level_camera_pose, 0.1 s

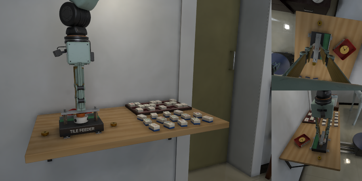R -225 198 782, 0 100 0, -36 0 93, 38. Camera 312, 0 18 98, 100 0 0
R444549445500600500464500593038

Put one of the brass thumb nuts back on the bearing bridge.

R444546445500600500462500593038
